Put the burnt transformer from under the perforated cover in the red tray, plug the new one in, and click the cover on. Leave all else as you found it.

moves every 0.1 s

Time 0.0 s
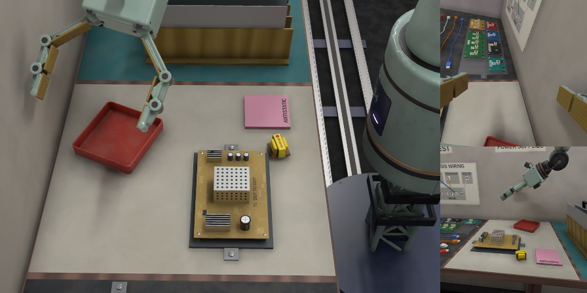C549 R445682426470555422405488528176e523530495

hold
B500497502
B500490508
B500479516
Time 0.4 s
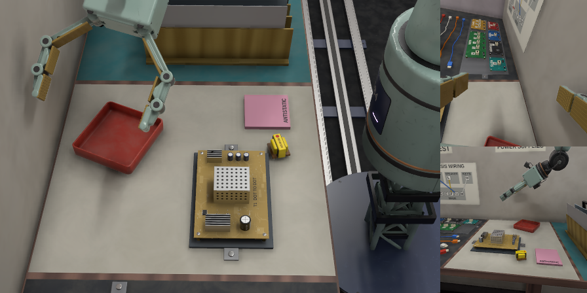C549 R446682426471555422405488527176e523530495

B500468523
B499458530
B498450536
B496444541
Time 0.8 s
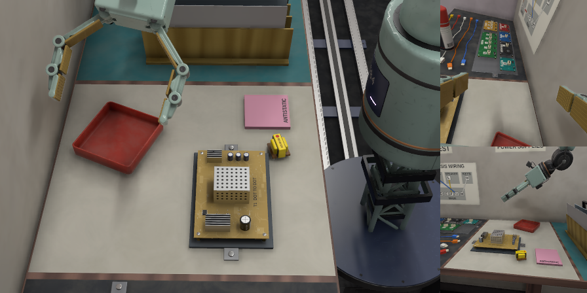C549 R454682428478555420402488518176e524530503

B494439544
B492436547
B490436548
B488437547
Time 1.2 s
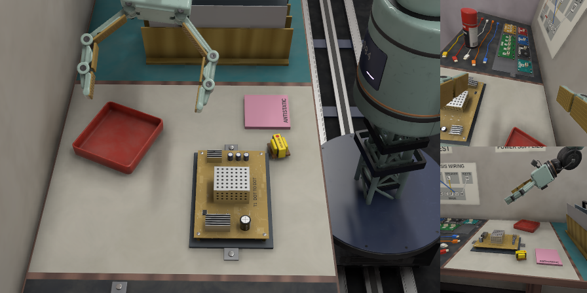C549 R467682432488555418401488506176e528530516

B485440545
B484445542
B485452537
B487460531
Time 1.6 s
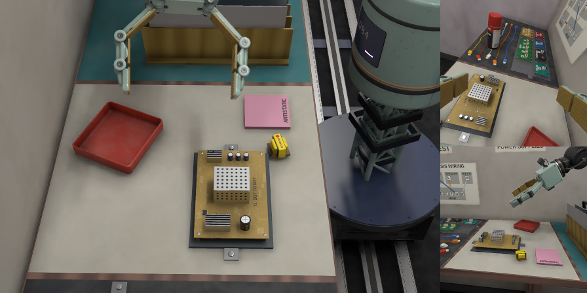C549 R485682438500555417401488492176e533530529

B489469525
B491478518
B494488510
hold
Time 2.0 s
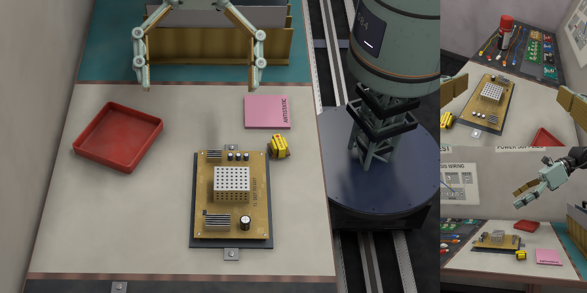C549 R492682440503555417402488488176e535530535

hold
hold
hold
hold
hold
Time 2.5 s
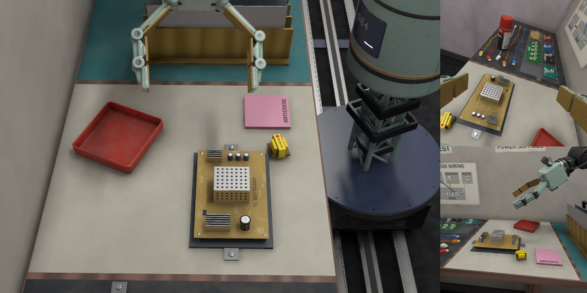C549 R491682440504555417402488488176e535530535

R501501499501500499496
R503503497503500499483
R506506494506501498500
R510509491509502496471
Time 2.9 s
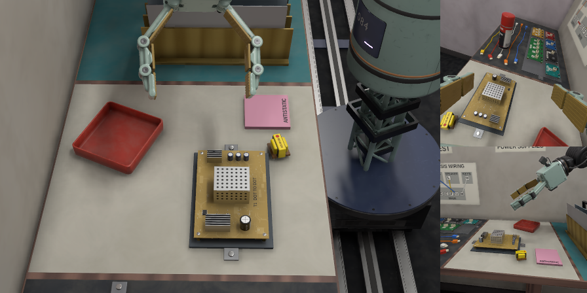C549 R493684439505558419401490488159e537529533

R514512487512503495500
R515515485514504496466
R516516484515505497500
R516518484515506498471
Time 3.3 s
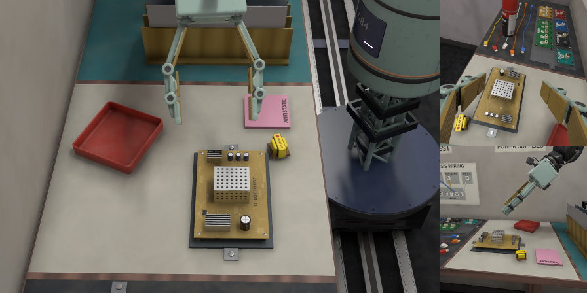C549 R499690433505572431400499492116e544527526

R516522482513506500500
R515526481512506501483
R511528483509505501500
R506525486505503501500
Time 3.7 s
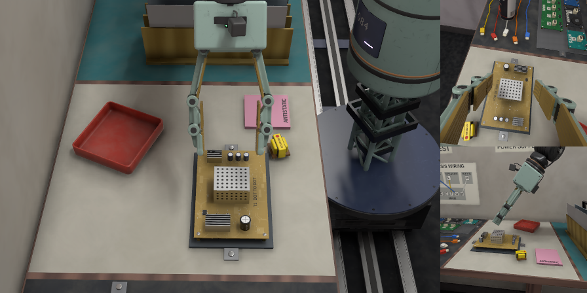C549 R505700425500583444400500500090e550529514

R502518491
R501511495
R500504498
hold
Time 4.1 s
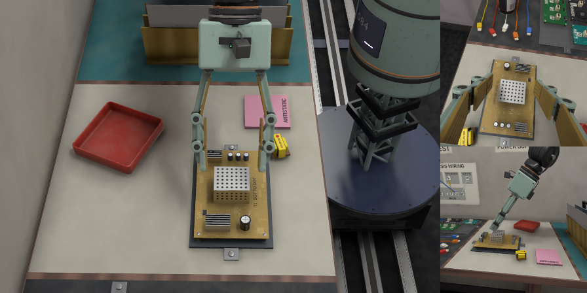C549 R506706423499584445400500501090e549533509

hold
hold
R500504500
R500509500
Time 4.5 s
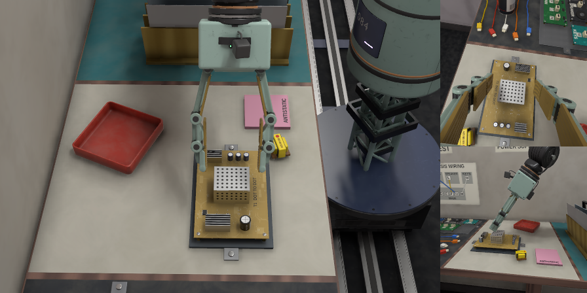C549 R506706422499583445400500501090e548533509

R499518499
R499524500
R500526500
R500523500
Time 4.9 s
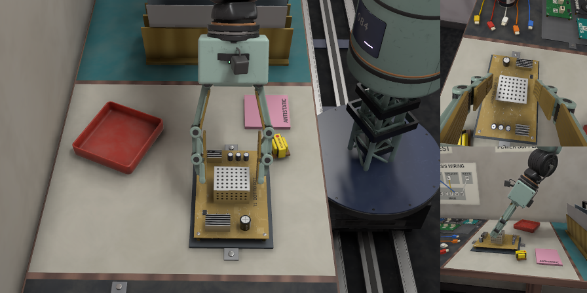C549 R506716422499583445400500501091e543539504

R500518500
R500512500
R500505501
hold
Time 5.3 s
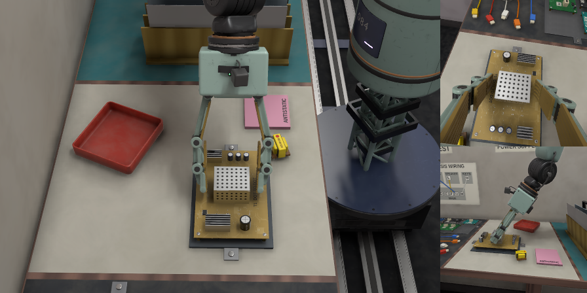C549 R505721422499583445400500501090e540542502

hold
R501500500501500500462
hold
hold
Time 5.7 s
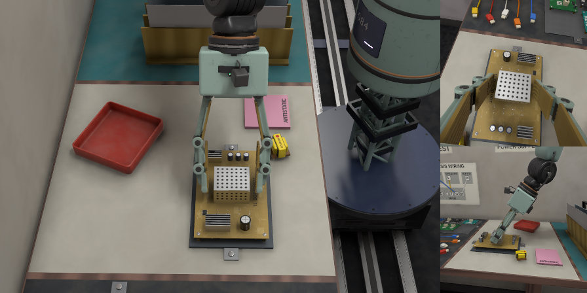C549 R506721422499584445400500501080e541542501

hold
hold
hold
hold
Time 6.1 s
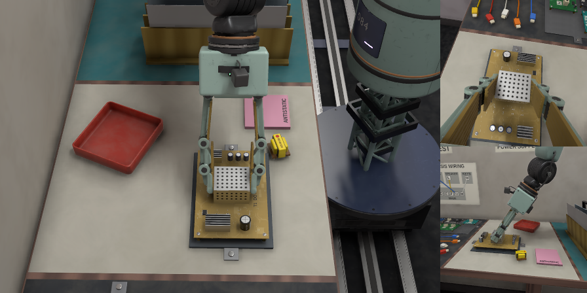C549 R506721422499584445400500501064e541542501

hold
hold
hold
R500496500
R500491500
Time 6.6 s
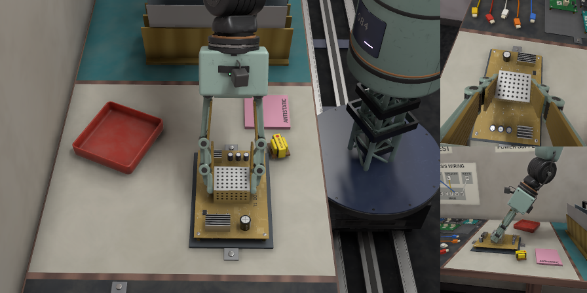C549 R506721422499584445400500501064e541542502

R500484500
R500481500500500499500
R499473500
R495467500
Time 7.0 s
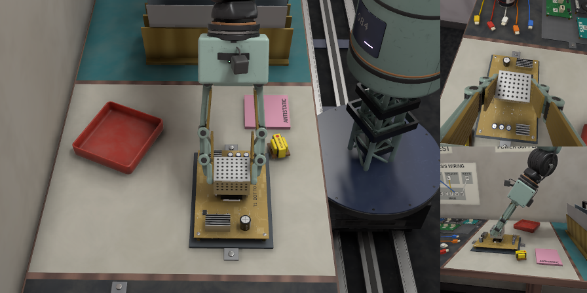C549 R505712422499584445400500502064e545536506

R483470500
R468479499499500500500
R456490499
R450496499
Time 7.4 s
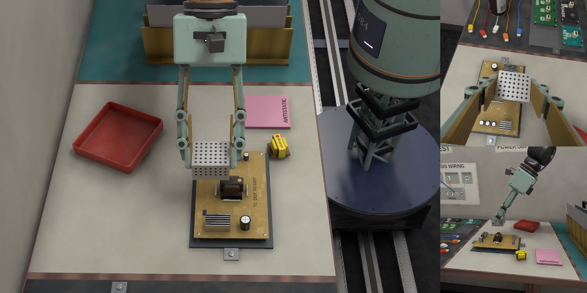C549 R493703422500584445400501501064e544534512

R447502499
R449507499
R460521499500501502500
R473533498
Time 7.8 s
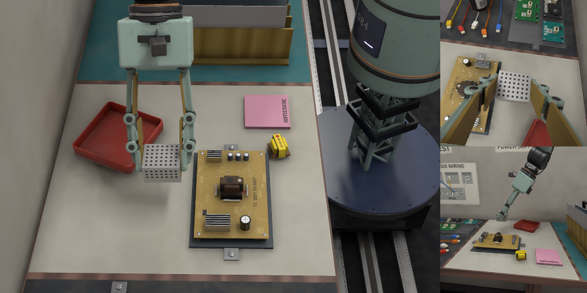C549 R473707422502584446400502500064e531543512

R486538498
R495534500
R501525500
R502516500
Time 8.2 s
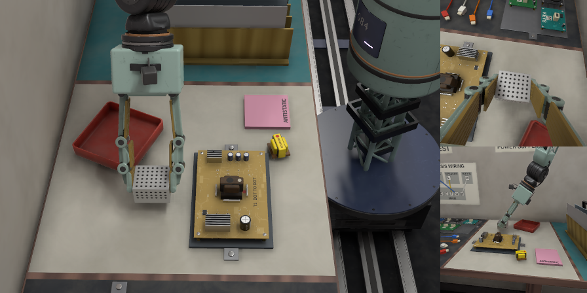C549 R469721422500583445400501501064e523552507

R502507500
hold
R500500500
hold
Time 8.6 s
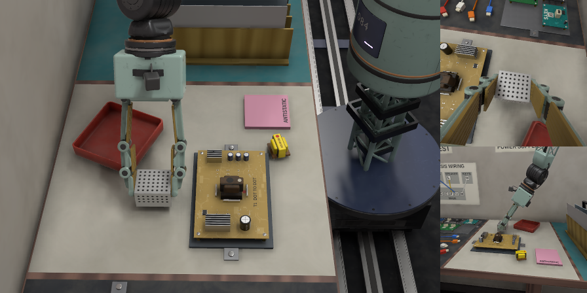C549 R469722422499584445400500501064e523553506

R500501500
R500505500
R500509500
R500512500
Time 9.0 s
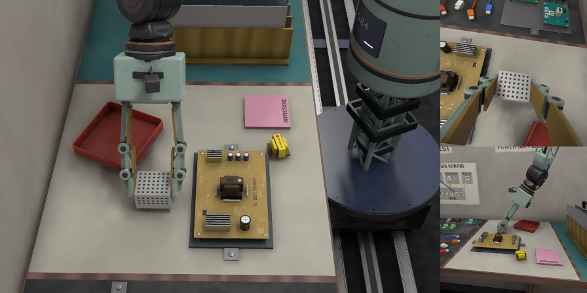C549 R469725422499584445400500501064e522555506

R500511500
R500507500
hold
hold
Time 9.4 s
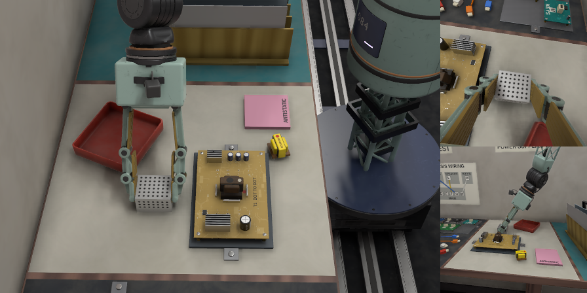C549 R469727422499584445400500501064e521556505

R500501500500500500523
hold
R500500500
hold
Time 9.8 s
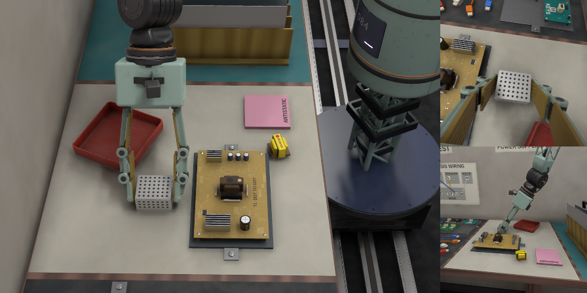C549 R469727422499584445400500501080e521556505

hold
R500500500
hold
hold
R500496500
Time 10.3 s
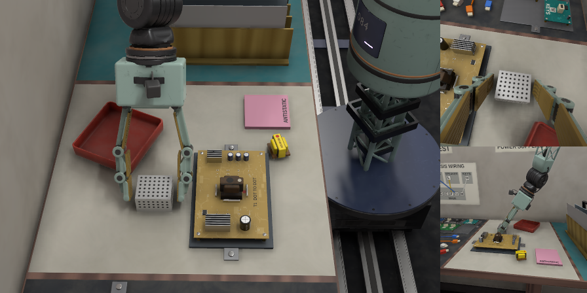C549 R469727422499584445400500501087e521556505

R500490500
R500480500
R501472500
R505462500
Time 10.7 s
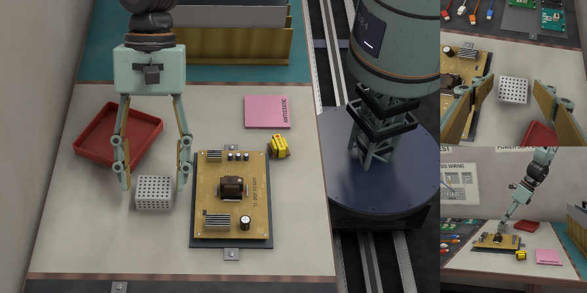C549 R470717422499584445400500502087e524551508

R512459500500500499494
R527470500
R541485500500500499489
R550496500
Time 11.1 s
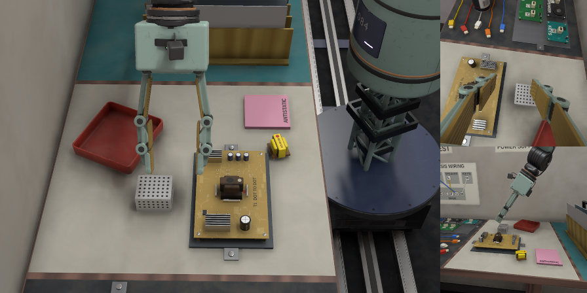C549 R483706422499583445400500502076e535540511

R551499501500500500494
R549503500
R546507500
R532515500
